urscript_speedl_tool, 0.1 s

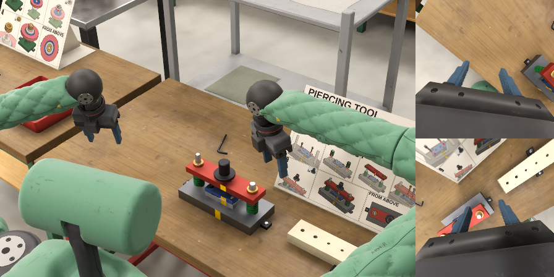R 126 960 1193, 14 99 8, 46 1 -89, 60. L -322 967 1344, 6 96 29, 98 0 -19, 68. Camera 1149, -3 59 81, 100 4 0

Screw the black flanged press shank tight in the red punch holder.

speedl(in_tool([0.111, 0.248, 0.038, 0.27, 0.27, -1.08]), a=5) # right
rq_move(115) # right
speedl(in_tool([0.000, 0.001, 0.000, 0.00, 0.00, 0.00]), a=5) # left
rq_move(98) # left
